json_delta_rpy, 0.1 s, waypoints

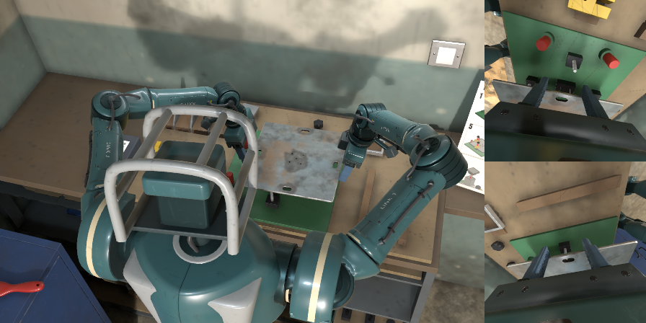R 528 -184 131, -1 24 -97, -100 -1 1, 64. L 527 88 127, -1 -23 -97, 100 1 -1, 64. Base. Camera -429 -300 1280, 60 26 -76, 30 -95 -9

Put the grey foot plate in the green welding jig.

{"right": {"position": {"x": -0.4, "y": 14.6, "z": 10.0}, "rotation": {"roll": 2.7, "pitch": -0.4, "yaw": 0.1}}, "left": {"position": {"x": 2.4, "y": 2.2, "z": 11.1}, "rotation": {"roll": -2.6, "pitch": -1.0, "yaw": -0.3}, "grip": 0.58}, "base": {"forward": -0.4, "left": 0.0, "turn_left": 0.0}}
